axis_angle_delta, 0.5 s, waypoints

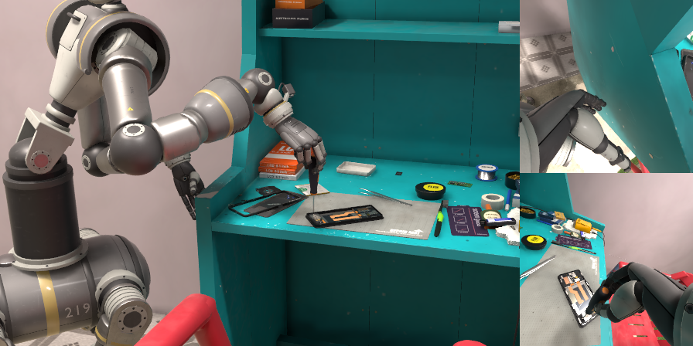R 513 -484 870, 24 8 -97, 34 -94 0, 14, tips 13 25 104, 21 52 106, 6 50 105, -9 37 47, -18 35 43. L 356 -233 727, -15 -90 -41, -48 -30 83, 81, tips 13 10 103, 18 -89 104, 3 -89 105, -11 -90 102, -24 -88 86. Camera -230 -1834 1407, 39 86 -34, 90 -43 -3

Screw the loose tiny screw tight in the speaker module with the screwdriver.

right position: 0.2 -0.1 0.1; rotation: 0.01 0.02 1.00 22.0; gripper: 0.1; thumb: 0.3 1.0 -0.2; index: -0.3 -1.0 -0.3; middle: 0.0 -0.1 -0.1; ring: 0.0 0.0 0.0; little: 0.0 0.0 0.0
left position: 0.0 0.0 0.0; rotation: -0.83 0.49 -0.29 0.3
